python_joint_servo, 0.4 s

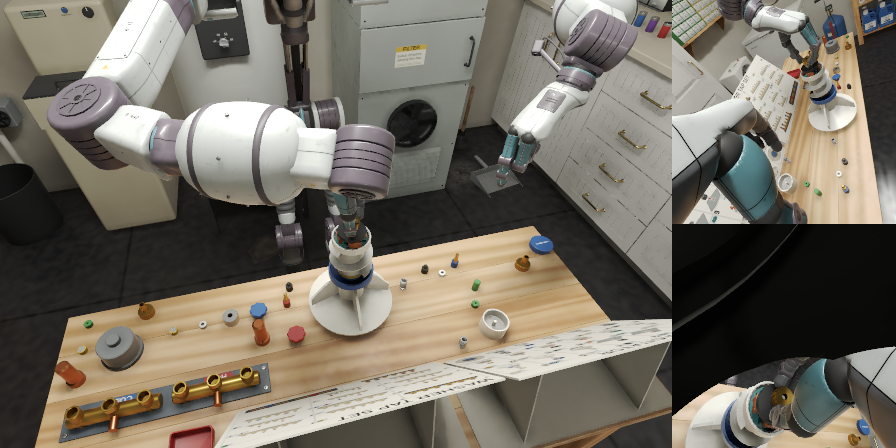R joints 80 26 -77 90 111 -99 -94, 558 6 293, 0 1 -100, -94 33 0, 24, tips 21 36 154, 33 80 155, 9 81 155. L joints 57 81 -54 116 101 -56 -31, 527 361 330, 0 0 -100, -53 85 0, 56, tips 21 -6 153, 21 -110 155, 9 -54 92. Torso joints 565. Camera 1079 -138 835, -68 15 -72, 23 97 -2
right.servo_j([1.392, 0.446, -1.345, 1.567, 1.937, -1.725, -1.647])
right.gripper.move(0.024)
right.move_thumb(0.021, 0.036, 0.154)
right.move_index(0.033, 0.080, 0.155)
right.move_middle(0.009, 0.081, 0.155)
left.servo_j([0.989, 1.421, -0.939, 2.029, 1.767, -0.975, -0.541])
left.gripper.move(0.056)
left.move_thumb(0.021, -0.006, 0.153)
left.move_index(0.021, -0.110, 0.155)
left.move_middle(0.009, -0.054, 0.092)
torso.move(0.565)

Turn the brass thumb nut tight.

right.servo_j([1.335, 0.614, -1.301, 1.746, 1.843, -1.317, -1.041])
right.gripper.move(0.006)
right.move_thumb(0.023, 0.051, 0.149)
right.move_index(0.033, 0.074, 0.153)
right.move_middle(0.009, 0.074, 0.152)
left.servo_j([0.987, 1.421, -0.941, 2.027, 1.768, -0.975, -0.543])
left.move_thumb(0.021, -0.005, 0.153)
left.move_middle(0.009, -0.054, 0.093)
